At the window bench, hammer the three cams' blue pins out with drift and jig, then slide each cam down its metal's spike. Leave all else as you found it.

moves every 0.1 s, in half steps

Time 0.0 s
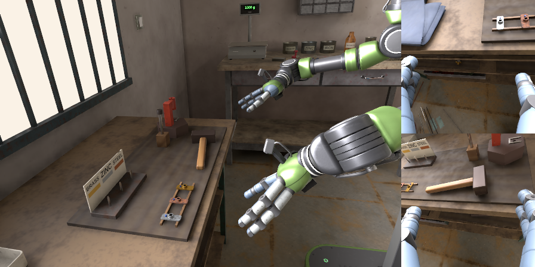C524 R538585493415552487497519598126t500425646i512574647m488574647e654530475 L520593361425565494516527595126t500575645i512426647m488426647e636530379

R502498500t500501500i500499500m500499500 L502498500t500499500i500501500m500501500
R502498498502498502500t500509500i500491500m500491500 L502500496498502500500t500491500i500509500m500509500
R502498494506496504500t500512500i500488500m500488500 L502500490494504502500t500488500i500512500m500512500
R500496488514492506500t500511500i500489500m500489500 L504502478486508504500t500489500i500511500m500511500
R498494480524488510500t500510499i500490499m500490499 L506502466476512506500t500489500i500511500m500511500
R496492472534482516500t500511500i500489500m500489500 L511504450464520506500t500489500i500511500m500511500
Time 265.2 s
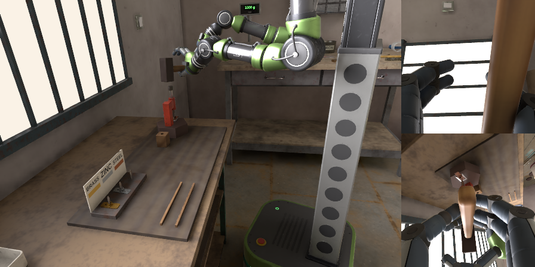C524 R494557565466577447578492438014t500484644i512515646m488514645e609533563 L471545554439497580484598492044t500534645i512473646m488473646e574532456

Rm500481491 L547354548496504540500t500495500
L544440546500500512500t500492500
L518564524502498476500t500491500
L482696494507496438500
R496494494 L460754468511494422500t500494499
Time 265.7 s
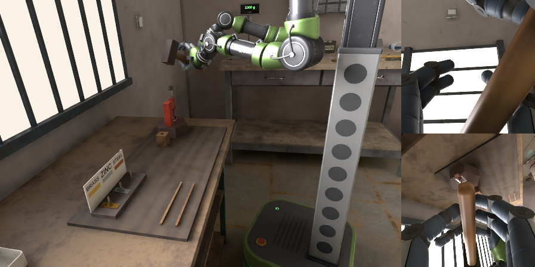C524 R495558565466578447578492438014t500483644i512514646m488514645e609533563 L475551560440501580491599492036t500526646i512473646m488473646e572532456

Rt500526487i500476488m500479490 L460652458506494454500t500498499
L474496464502498500500t500501500
L492372478494500536500t500503500
L508328494491502550500
L532324520491504552500
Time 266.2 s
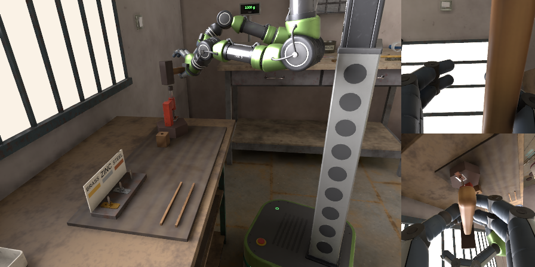C524 R494557564466577447578492438014t500483644i512514645m488513645e608533563 L471548554439498579486599492043t500533645i512473646m488473646e573532456

L546336546496504546500t500497500
R504506498t500527486 L545414548498502520500t500493500
L528520532502498490500t500492500
L494660500507496450500t500492500
L464760474509496420500t500494500
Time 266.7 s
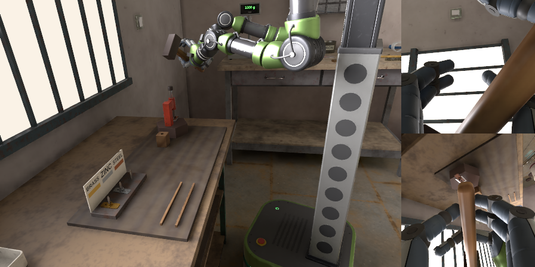C524 R495558565466578447578492438014t500484644i512514645m488514645e609533563 L475547560440498580487599493036t500527645i512473646m488473646e572532455

L456696458507496438500
L464550458502496482500t500501500
L482452472498498512500t500503500
L496446486
hold
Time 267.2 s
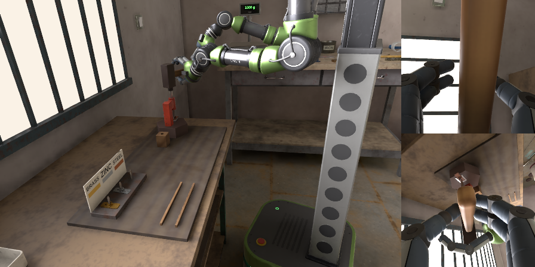C524 R494558564467578447578492439014t500484644i512514645m488514645e609533563 L469559554439505579500600494037t500527645i512473646m488473646e572533458

hold
hold
hold
hold
R504498500 L508438500498502520500
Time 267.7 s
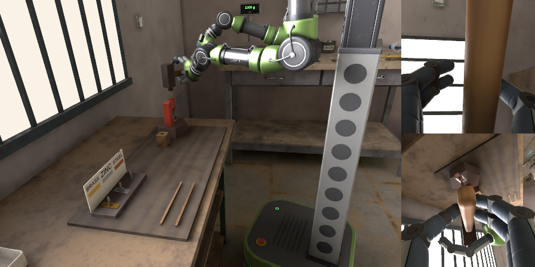C524 R494558564467578447578492438014t500484644i512514645m488514645e608533563 L469558554438505579499600494037t500528645i512473646m488473646e572533458

R504500500498500502500 L514378504496502538500
R502500498 L530338520493504550500
L542334538496504548500
L544404544498502524500t500492499
R504504496500500498500 L534504534502498494500t500491499
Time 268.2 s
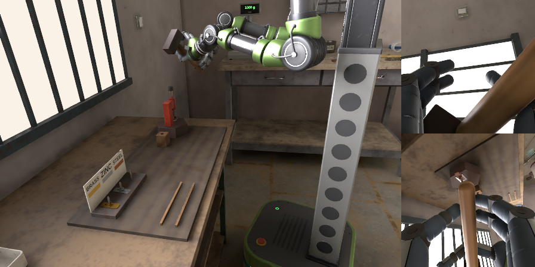C524 R494558564466577446578492438014t500484644i512515646m488514645e609533563 L475533559441491580472596491041t500531645i512473646m488473646e573532454

L500642508504496454500t500491499
Rt500527486i500474487m500478490 L470750480509496424500
L458712462509496434500
L466570460504496478500t500501500
L486420474498500520500t500503500
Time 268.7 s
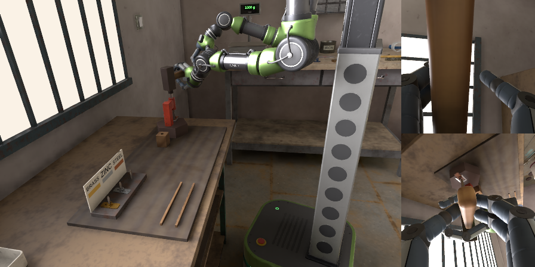C524 R494559564467577446578491438014t500484644i512514645m488515646e608533563 L469564555439506579504600495035t500525645i512473646m488473646e570533459

L504342488492502544500
R506498498 L522324508491502552500
L536320532493504554500t500499500
R504506496 L542370542t500493500
L538458540500500508500t500491500
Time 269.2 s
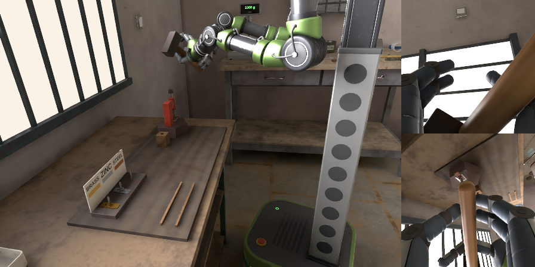C524 R494558564466577446578491438014t500485644i512515646m488515645e609533563 L475534558441491580472596490042t500532645i512473646m488473646e574532455

L512590518504496470500t500491500
L480712492509496434500t500493500
L460746468509496424500t500495500
Rm500477488 L460634458506496458500t500499500
L472498464500498498500t500502500
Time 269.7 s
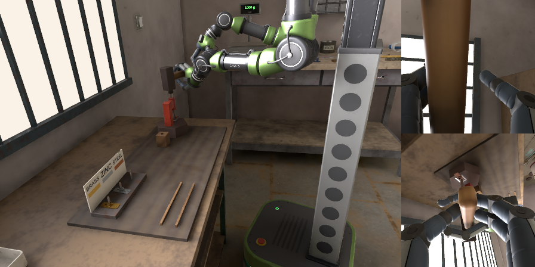C524 R494559564466577446578491438014t500484644i512515646m488515645e608533563 L470566555439507579505600496034t500525645i512473646m488473646e570533459

L490442478496498514500t500503500
Lt500503500
hold
L500494500
hold
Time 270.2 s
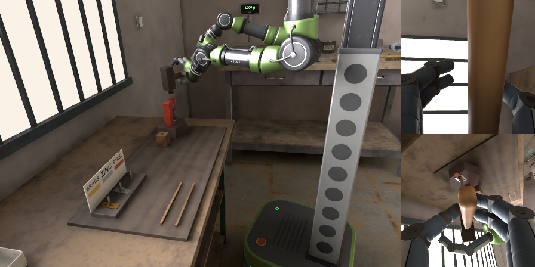C524 R494559564466577446578491438014t500484644i512515646m488515645e609533563 L469559553438505579500600494038t500528645i512473646m488473646e572533458

L500498500
hold
L506500492502498502500
L506502480506496502500
L508506464510490502500
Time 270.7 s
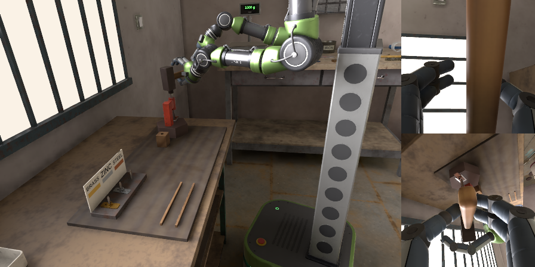C524 R494559564466577446578491438014t500484644i512515646m488515645e609533563 L469559552437503578499600495038t500528645i512473646m488473646e573532458

L511508450514486502500
L513512440516482502500
L511512436516482502500
L511510442514484502500
L508508452512486502500
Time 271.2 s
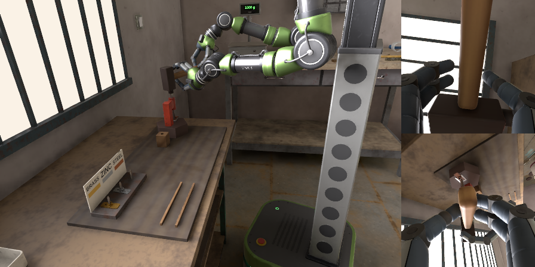C524 R494559564466577446578491438014t500484644i512515646m488515645e609533563 L471562540429495570498600506038t500528645i512473646m488473646e581531453

L506506468
L504502484
L504500494502498500500
Lt500499500i500501500m500501500
Lt500495500i500504500m500504500
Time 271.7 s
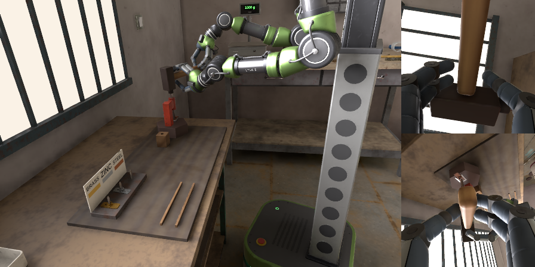C524 R494559564466577446578491438014t500484644i512515646m488515645e608533563 L471562537426492567497600509037t500528645i512474646m488473646e583530452

hold
Lt500495500i500504500m500504500
Lt500495500i500504500m500504500
Lt500495500i500504500m500504500
Lt500495500i500504500m500504500
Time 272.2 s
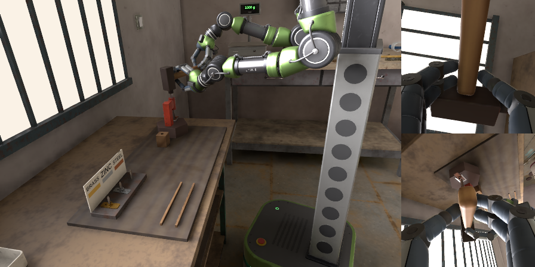C524 R494559564466577446578491438014t500484644i512515646m488515645e609533563 L471562537426492567497600509024t500520646i512479646m488479646e583530452

Lt500501500i500504500m500504500
Lt500497499i500501500m500501500
Lt500484493i500511496m500511496
Lt500472486i500520492m500519492
Lt500468482i500525489m500524489
Rt500524489i500477489m500479490 Lt500470483
Rt500511496i500489496m500490496 Lt500470484
Rt500499500i500501500m500501500
Rt500498500i500502500m500502500
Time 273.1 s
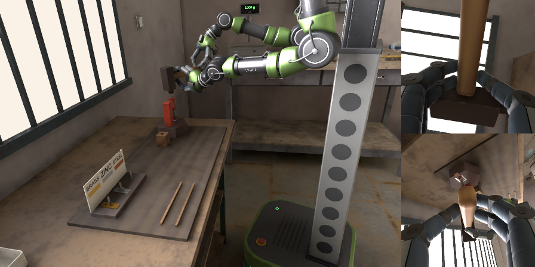C524 R494559564466577446578491438016t500483644i512516646m488515646e609533563 L471563537426492567497600509019t500518644i512481646m488481646e583530452

Rt500498500i500503500m500503500
R502498500t500497500i500503500m500503500
hold
Rt500499500
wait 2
Rt500499500i500502500m500502500
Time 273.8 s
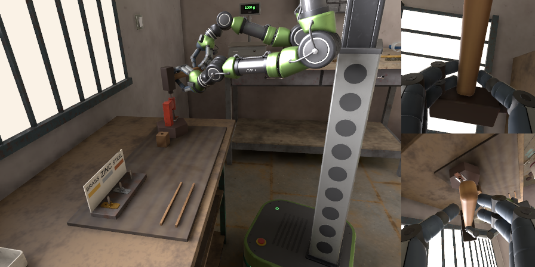C524 R494558564466577446578491438023t500480644i512520646m488519646e608533563 L471563537426492567497600508019t500518644i512482646m488481646e583530452

R506490502t500498500m500503500
R512478508t500497501i500503500
R518460516m500502501 L502488500
R526442524t500498501 L500476500500502500500
R522434518 L496470496496508496500
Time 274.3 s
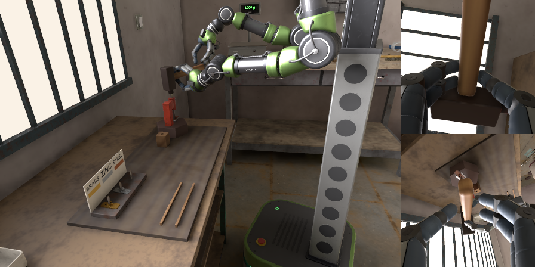C524 R496552567466577446578491438029t500477645i512523646m488523647e609533564 L471561537427493568498600508019t500519644i512482646m488482645e584530452

R512432508 L488466494490516492500
R494448490 L484472490484524486500
R478466474 L482474486482530484500
R466484462 L486480480478536484500
R464494456 L492486476478538484500
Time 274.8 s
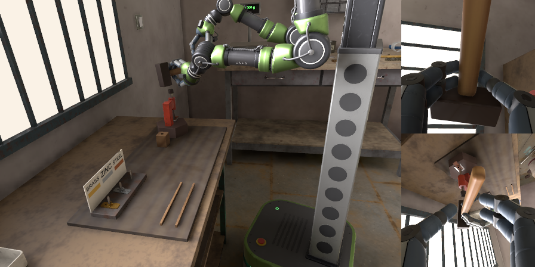C524 R493543563466577446578491438030t500476646i512523646m488523647e604532564 L468558534442509581508600495019t500519644i512483646m488482645e581531458

R462496456 L498492472476538486500
R464498454 L504496472476538486500
R464498456 L510498470476538490500
R464502456502504500500 L514502468474538490500
R464508456504508500500 L516506464474538492500
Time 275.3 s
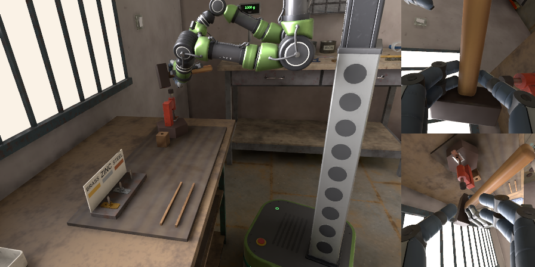C524 R485544554466578447578491437030t500476646i512523646m488523647e598531564 L469559528468529590513596474019t500519644i512483646m488483645e571533464

R462516454504512498500 L520508464474540494500
R461528450508518496500 L522510462474540494500
R459538450510526492500 L526512462476540496500
R461548448514532492500 L528516460476540498500
R461554448514534490500 L530518460476540500500
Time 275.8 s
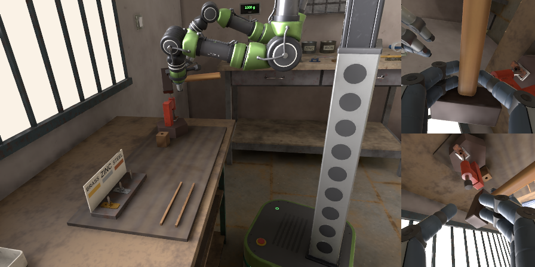C524 R475551544462583458566493425030t500476646i512523646m488523647e591530560 L474563520495546589506589454019t500519644i512483646m488483645e562533466

R461554448516536490500 L532520460476540502500
R461556450516536490500 L532522460476540502500
R463554452516536490500 L534524460476542504500
R463554452514534492500 L532524460476542504500
R468544460512530492500 L534524462478542506500
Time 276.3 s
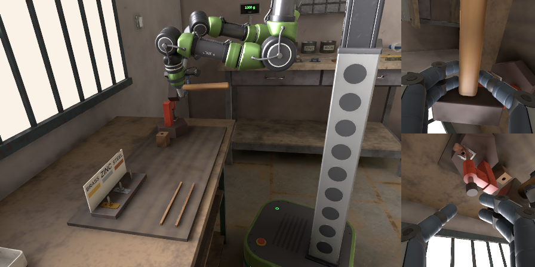C524 R466564534460589478544498410029t500476646i512523646m488520646e581525552 L481569511519561577488579440019t500520645i512483646m488484645e558533467

R478534470510522494500m500502500 L534524464478542508500m500520492
R488520482506514496500 L534524464480542510500
L534526464480544510500
Ri500503501 L534528464482544512500
L532532464482544512500
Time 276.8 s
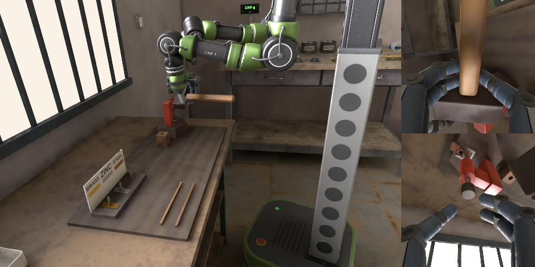C524 R463568530461591485536500407030t500476646i512523646m488523646e575522548 L488577503536573558464568437019t500520645i512483646m488484645e559533467

L530534464484542514500
L526534466486542514500
L524534466486542514500
L522534468486544514500
R504498500 L520534470488544516500
